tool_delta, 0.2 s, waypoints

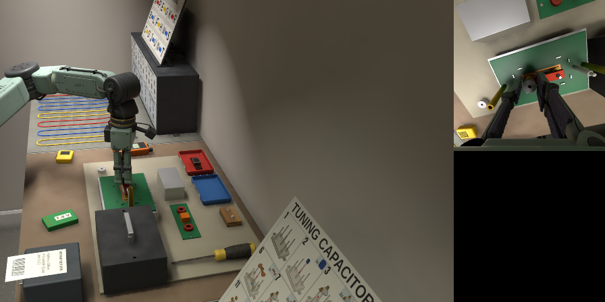R -229 658 1126, 0 100 0, 3 0 -100, 29. Base. Camera 750, 3 45 89, 100 -7 0

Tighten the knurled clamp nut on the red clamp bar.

R500500500500500500509 B500500500
